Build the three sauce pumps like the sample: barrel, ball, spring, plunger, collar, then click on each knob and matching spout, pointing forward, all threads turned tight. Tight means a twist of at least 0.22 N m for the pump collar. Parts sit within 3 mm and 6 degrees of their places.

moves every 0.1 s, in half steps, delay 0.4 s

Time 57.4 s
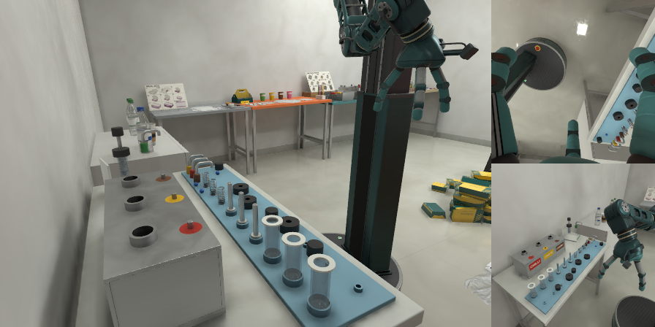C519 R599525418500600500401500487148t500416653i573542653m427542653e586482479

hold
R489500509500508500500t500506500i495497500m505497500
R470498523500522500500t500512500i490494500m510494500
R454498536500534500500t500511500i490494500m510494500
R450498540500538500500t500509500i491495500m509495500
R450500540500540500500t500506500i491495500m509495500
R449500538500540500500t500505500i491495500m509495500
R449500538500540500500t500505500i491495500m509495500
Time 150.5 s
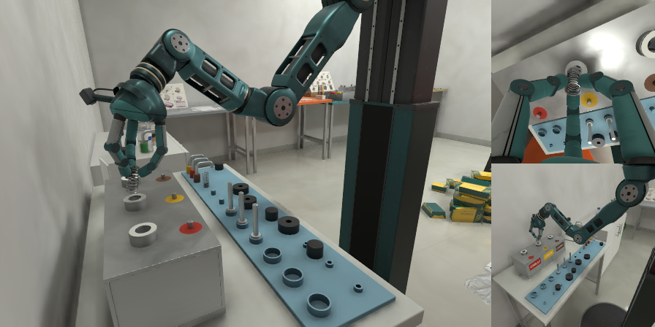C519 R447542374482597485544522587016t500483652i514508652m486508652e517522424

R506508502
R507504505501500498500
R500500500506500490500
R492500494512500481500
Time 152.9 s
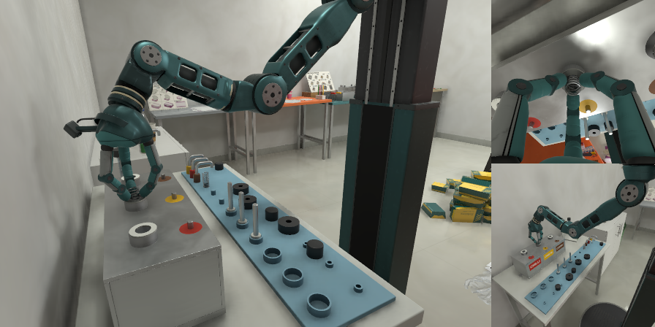C519 R445553373499600499546502589022t500481652i516509653m483510653e510514419

hold
hold
hold
hold
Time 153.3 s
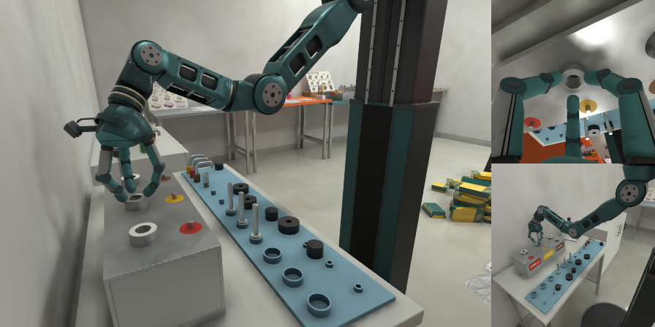C519 R445553373499600499546502589036t500474652i523513653m477513653e510514419

R502478512500504500500t500496500i503502499m497502499
R506456526500510500500
R512446555500518500500i503502500m497502500
R518456581501522498500
R519474599501526498500t500499500
R522492604501526498500
R521510606501526498500
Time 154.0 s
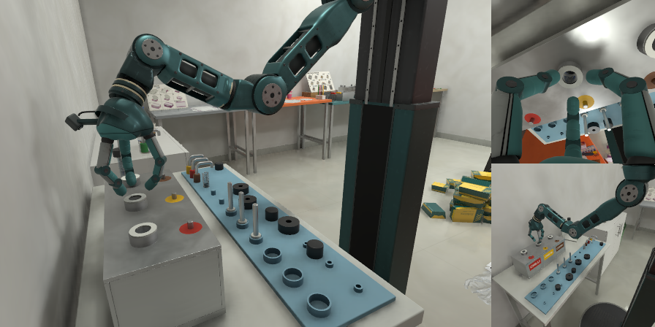C519 R446547376498600499550502586043t500470652i526515652m474515652e511515421

R522522604501526498500
R522532602501526498500
R522536602501526498500
R520536602501526498500
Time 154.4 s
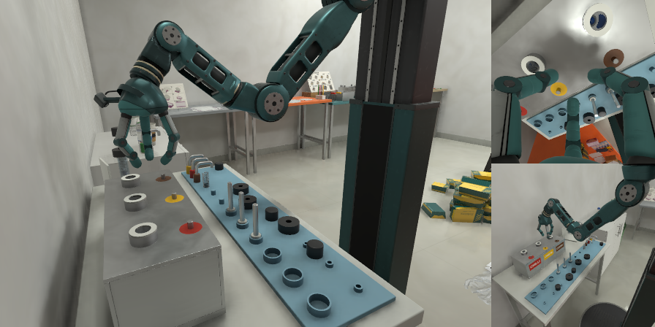C519 R450542397498600499565502576045t500469652i527515653m473515652e515522431

R519536601503526499500
R519538599503526499500
R519540599502526501500
R519542599500526500500
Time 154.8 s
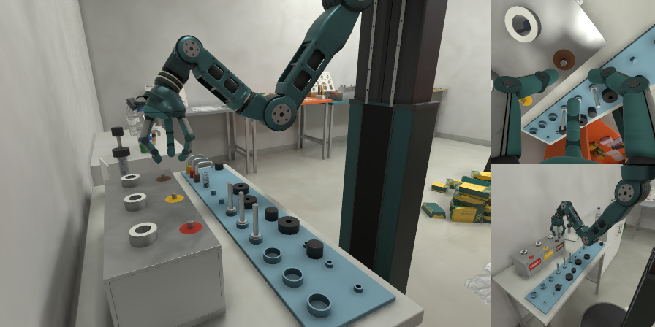C519 R455549418499600499578502563045t500469652i527515653m473515652e523530441

R520546597501526498500
R520548593503526499500
R518550588503524499500
R515544578502522501500
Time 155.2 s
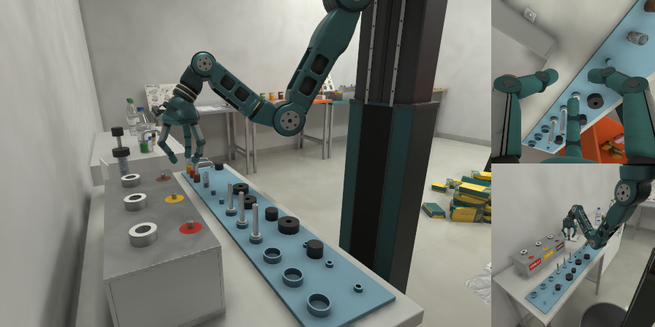C519 R459557439499600499588501547045t500469652i527515653m473515652e532535449

R514536564500518500500
R510528550502514501500
R507520535502510501500
R503510519
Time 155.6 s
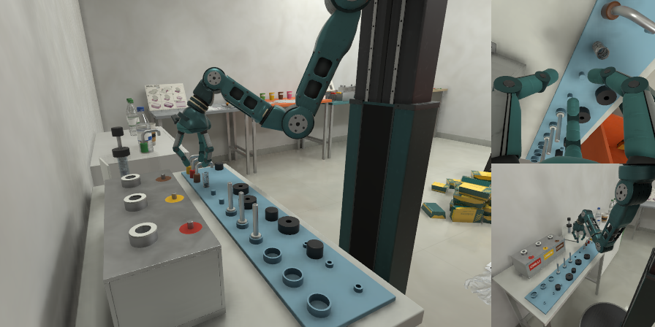C519 R463567457500600500595500530045t500469652i527515653m473515652e539537454

hold
hold
hold
R498518499t500505500i496497500m504497500
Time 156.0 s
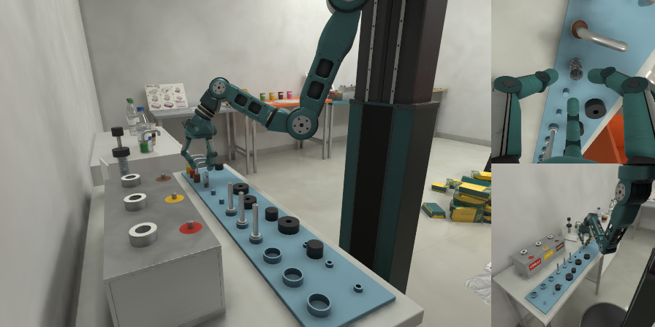C519 R464572467499600500598501521045t500469652i527515653m473515652e542538455

R498534499
R499540497t500505500i495497500m504497500
R499532497t500505500i495497500m504497500
R500518500t500505500i495497500m504497500
R500506500500500500500t500505500i495497500m505497500
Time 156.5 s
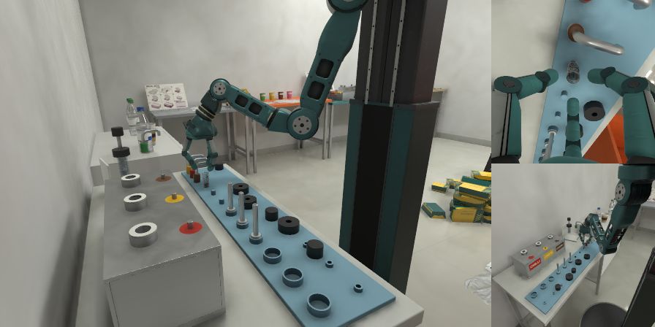C519 R464574467500600500598500521041t500472652i525514653m475514653e542538455

Rt500505500i495497500m505497500
Rt500505500i495497500m505497500
Rt500505500i495497500m505497500
Rt500505500i499499500m501500500
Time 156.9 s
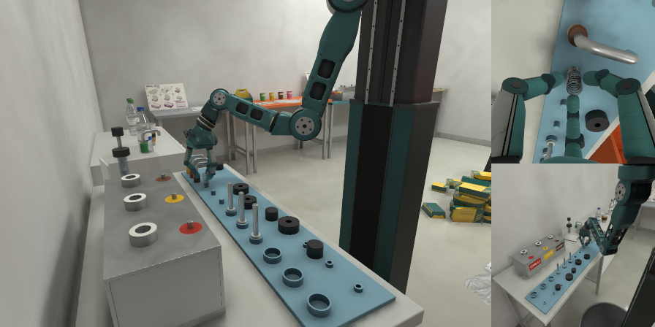C519 R464580467500600500598500521028t500478652i519511653m480511653e544539455

Rt500502498i495497497m504497497
Rt500505497i491495495m509495495
Rt500508495i487493493m513493493
Rt500508496i489494494m511494494
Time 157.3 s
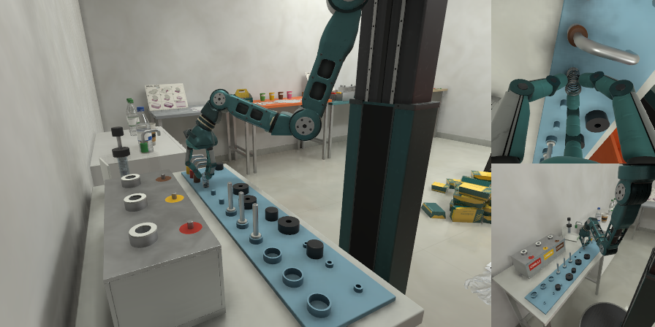C519 R464580467500600500598500521019t500483653i515509654m484509653e543539455

R500496500i489494494
R500478500
R499458497
R495440487499496502500
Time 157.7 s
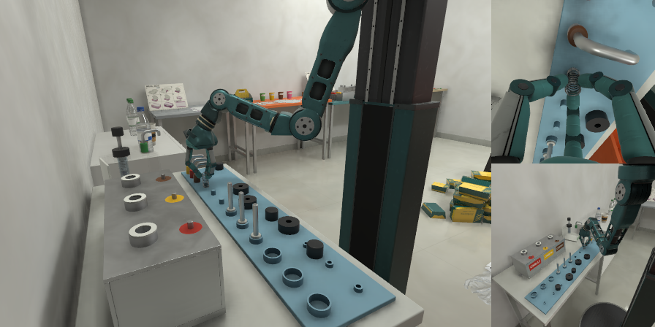C519 R464580467500600500598500521017t500484652i514508652m485509652e543539455

R489430474498490504500
R479422457498486506500
R473424441499484508500
R466430430498484510500
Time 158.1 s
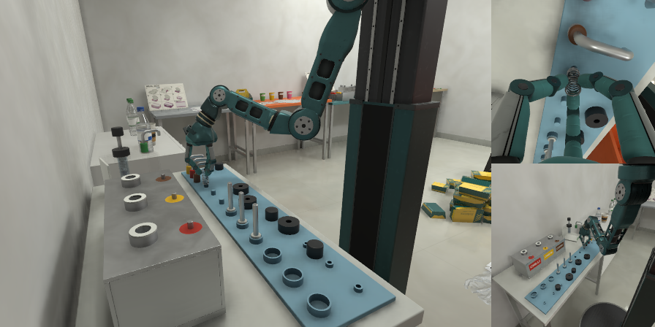C519 R464574467499600500598501522016t500484652i514508652m485509652e542538455

R465438423496484509500
R460444418497484507500
R459448416497484507500
R458452413496484509500
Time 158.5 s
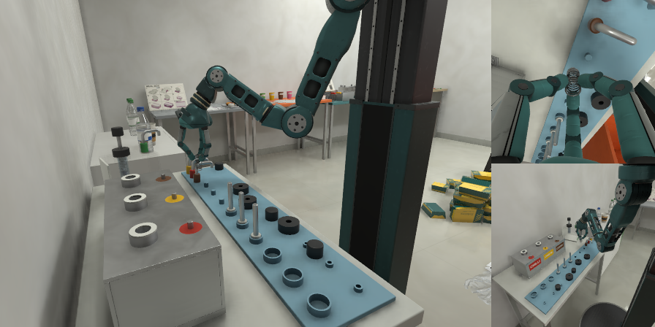C519 R459559457494600499595506531016t500484652i514508652m485509652e534536453

R458456413496484509500
R457464411498484510500
R458472409498484510500
R458486409496484509500
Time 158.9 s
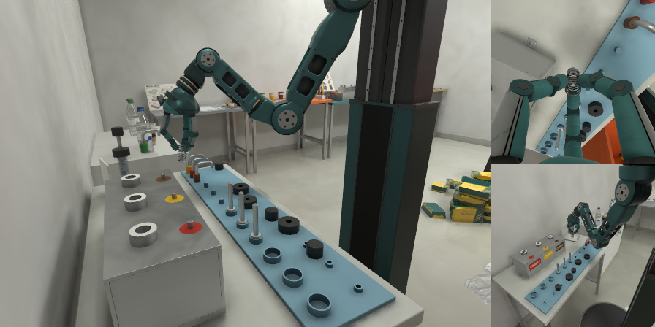C519 R451547440489599496590512541016t500484652i514508652m485509652e525531448

R458496413496484509500
R462506424497486507500
R470508438497488507500
R479508452498492506500
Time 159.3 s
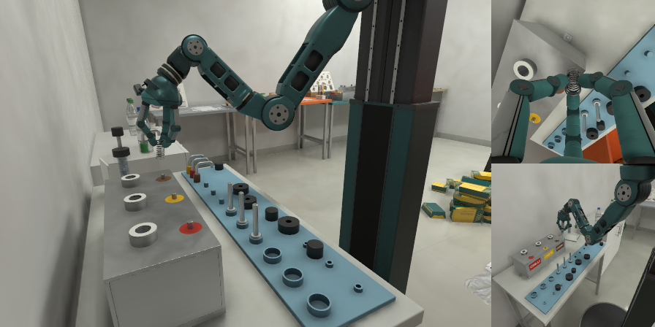C519 R442540421483598493584518551016t500484652i514508652m485509652e518526441

R483506467498494504500
R492504484
R498502495
hold
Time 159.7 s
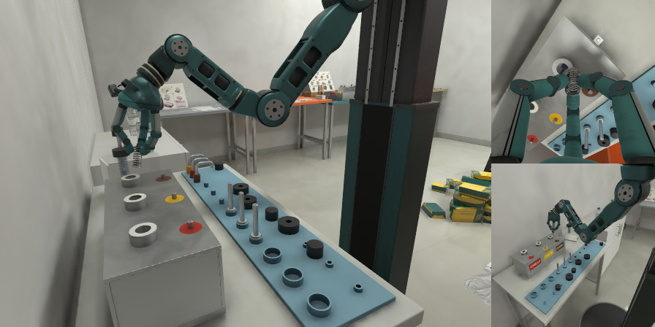C519 R435542406479597489578523559016t500484652i514508652m485509652e515524436

hold
R499506502502502501500
R499514502504502500500
R500516500
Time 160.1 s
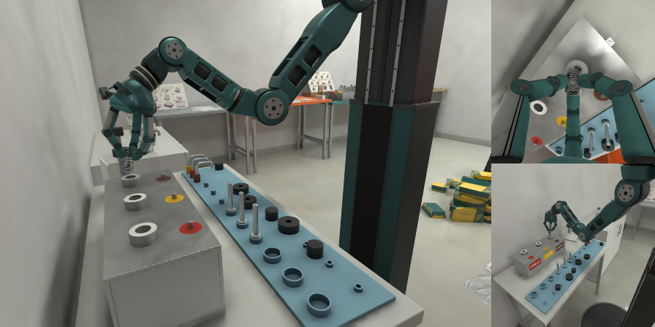C519 R433542403478597489576524560016t500484652i514508652m485509652e515523435

R500514500
R506508502
R507504503501500498500
R502500501504500491500
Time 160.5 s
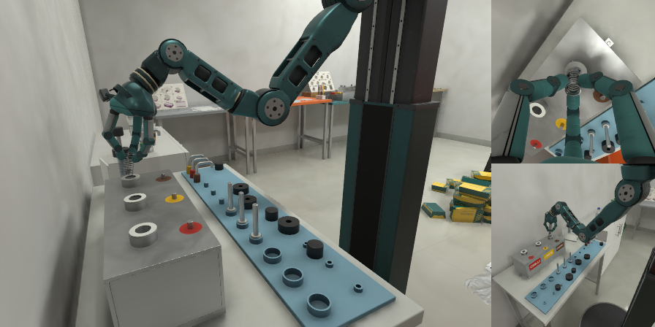C519 R433544403478597491577523560016t500484652i514508652m485509652e515523435

R491500496508500480500
R485502494509500473500
R483504493509500473500
R489506495506500481500
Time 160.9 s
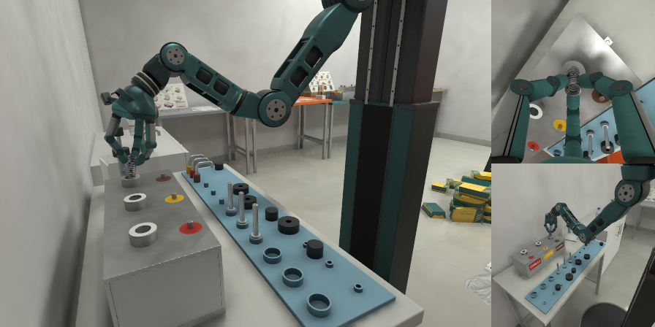C519 R434546403481598492577520560016t500484652i514508652m485509652e515523434

R494510498504500491500
R500526500
R500538500
R500532500
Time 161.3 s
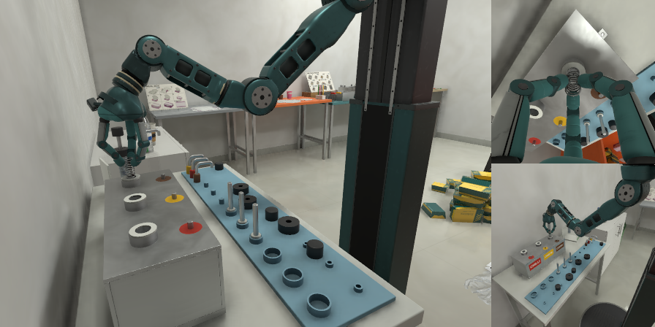C519 R431546402498600498579503561016t500484652i514508652m485509652e506514431

hold
hold
hold
Rt500506498i492495496m508495497
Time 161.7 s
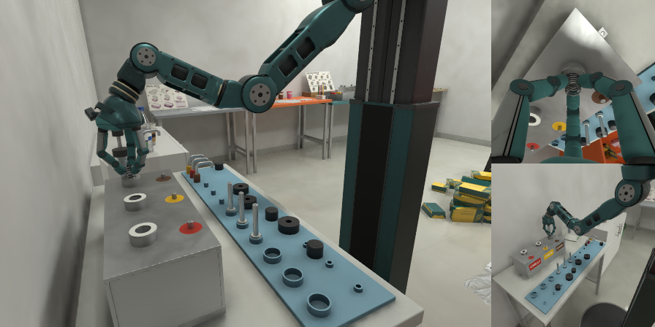C519 R431553402499600499579501561016t500484652i514508652m485509652e506515431

Rt500502499i497498499m503498499
Rt500499500i501500500m499500500
Rt500499500i501501500
Rt500498499i501501499m499501499
Rt500498500i502501500m498501500
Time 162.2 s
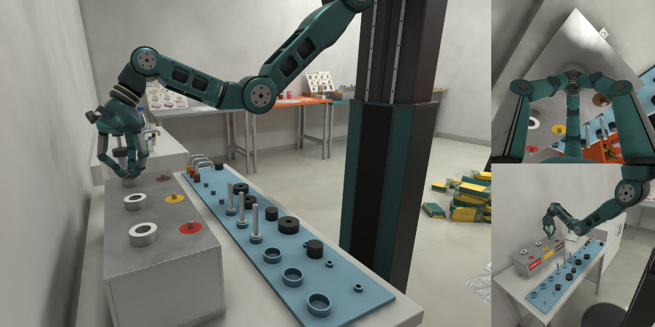C519 R431553402499600499579502561017t500483652i514508652m485509652e506515432

Rt500494500i506503500m495503500
Rt500493500i507504500m494503500
Rt500494500
hold
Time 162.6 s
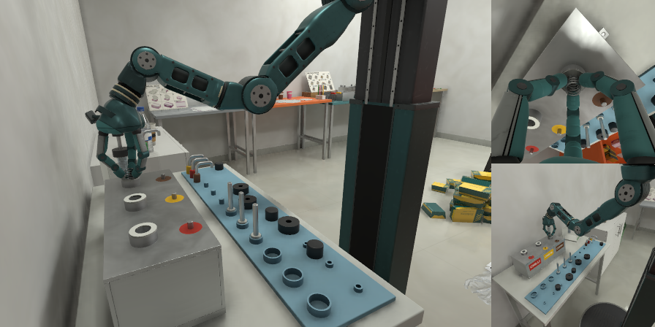C519 R431553402499600499579502561021t500481652i516509652m483510652e506515432

hold
hold
R513486499500496500500t500501500i499500500
R530474500500492500500t500502500i496498499m504498499
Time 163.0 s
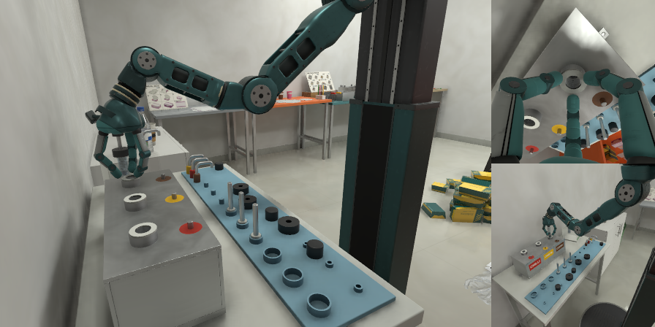C519 R431553402499600499579502561035t500474652i522513652m478513652e506515432

R559476499501484498500t500501500i499500500m500500501
R584486500501478498500t500502500i497498499m503498499
R602498499501472498500t500499501i501501501m499501501
R607504499500470500500m499501500
R608506500501470498500
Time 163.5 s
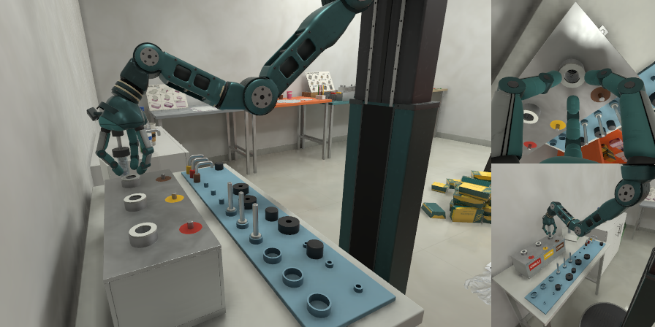C519 R435549402499600498577502564033t500475652i521512652m479512652e509518432

R607508499503470499500
R607516499503470499500
R607524499501470498500
R600532498501472498500
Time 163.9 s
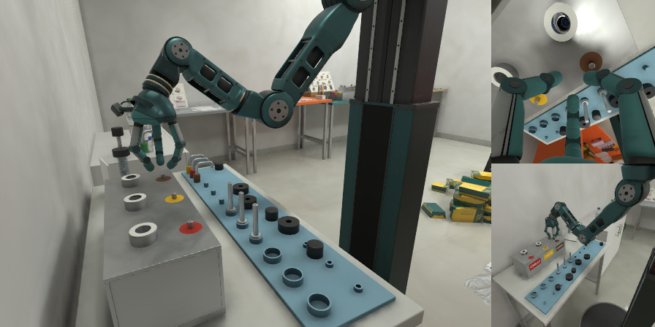C519 R456549402499600498563502578034t500474653i522512653m478513652e522528434

R593538500501472498500
R578540500501476498500
R563536500501480498500
R546530500501486498500
